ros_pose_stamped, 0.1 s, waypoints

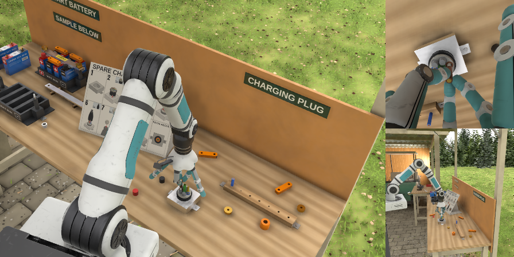R 556 -27 104, -1 0 -100, 100 -3 -1, 6, tips 0 -11 146, 100 -33 140, 6 8 146, -7 9 147, -96 -32 142. Base. Camera -404 -348 1207, 73 22 -65, 33 -94 5
pose: {position: {x: 0.5558, y: -0.0272, z: 0.1043}, orientation: {x: -0.719, y: -0.695, z: 0.001, w: 0.003}}
gripper: {position: 0.0062}
thumb: {thumb_x: 0.0000, thumb_y: -0.0115, thumb_z: 0.1464}
index: {index_x: 0.1005, index_y: -0.0325, index_z: 0.1397}
middle: {middle_x: 0.0065, middle_y: 0.0083, middle_z: 0.1465}
ring: {ring_x: -0.0068, ring_y: 0.0092, ring_z: 0.1466}
little: {little_x: -0.0960, little_y: -0.0317, little_z: 0.1425}
base: {forward: 0.0000, left: 0.0000, turn_left: 0.000}

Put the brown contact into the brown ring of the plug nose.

pose: {position: {x: 0.5564, y: -0.0275, z: 0.0894}, orientation: {x: -0.719, y: -0.695, z: 0.001, w: 0.002}}
gripper: {position: 0.0000}
thumb: {thumb_x: 0.0000, thumb_y: -0.0030, thumb_z: 0.1417}
index: {index_x: 0.1004, index_y: -0.0324, index_z: 0.1399}
middle: {middle_x: 0.0022, middle_y: 0.0028, middle_z: 0.1428}
ring: {ring_x: -0.0014, ring_y: 0.0028, ring_z: 0.1420}
little: {little_x: -0.1005, little_y: -0.0331, little_z: 0.1393}
